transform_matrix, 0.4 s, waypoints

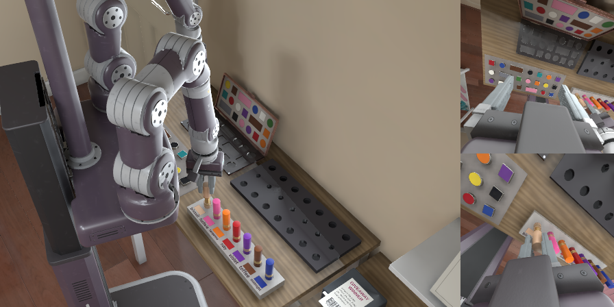R 240 -14 105, -1 -1 -100, 89 -45 0, 20. L 294 276 254, 1 0 -100, 35 -94 0, 94. Base. Camera -28 -1000 1260, 23 67 -71, 94 -33 -1
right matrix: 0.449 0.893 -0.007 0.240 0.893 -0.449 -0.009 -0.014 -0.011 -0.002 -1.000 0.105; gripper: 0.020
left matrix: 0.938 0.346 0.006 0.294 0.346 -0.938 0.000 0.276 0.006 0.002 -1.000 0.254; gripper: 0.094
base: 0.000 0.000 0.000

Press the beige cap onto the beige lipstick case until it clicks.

right matrix: 0.450 0.893 -0.004 0.240 0.893 -0.450 -0.003 -0.014 -0.004 -0.002 -1.000 0.100; gripper: 0.000
left matrix: 0.941 0.338 0.012 0.294 0.338 -0.941 -0.002 0.276 0.010 0.006 -1.000 0.254
base: 0.001 0.000 0.000
